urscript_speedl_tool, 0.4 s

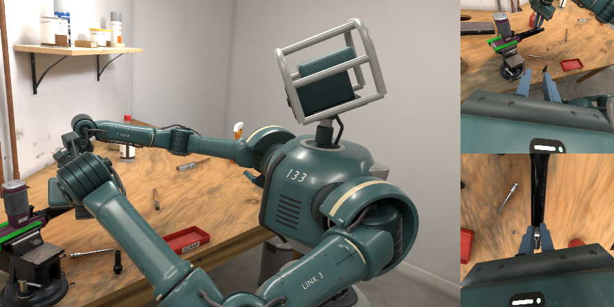R -430 466 1046, -14 99 0, -98 -14 11, 13. L -260 316 671, -31 54 78, 93 1 36, 24. Base. Camera 636, 2 28 96, 100 -8 0

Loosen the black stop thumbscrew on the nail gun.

speedl(in_tool([-0.001, 0.002, 0.000, -0.01, 0.00, -2.07]), a=5) # right
rq_move(239) # right
speedl(in_tool([0.000, 0.000, 0.000, 0.00, 0.00, 0.00]), a=5) # left
rq_move(199) # left
set_base([0.000, 0.000, 0.000])
